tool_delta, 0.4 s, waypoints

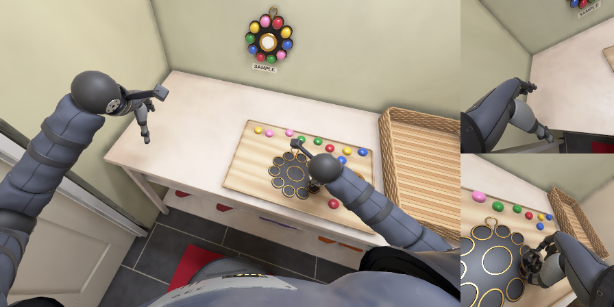R 300 620 310, 0 100 0, 81 0 58, 33, tips 15 13 124, 15 79 125, 6 44 66, -10 40 58, -21 40 53. L -230 434 389, 0 100 0, 13 0 -99, 96, tips 15 12 123, 21 -106 124, 4 -106 125, -13 -107 122, -28 -104 102. Camera 1481, 0 83 55, 100 0 0

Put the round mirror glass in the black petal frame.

R563478510500500500485t501514498i501485498m500500498r499501499l500502498 L500500500500500500500
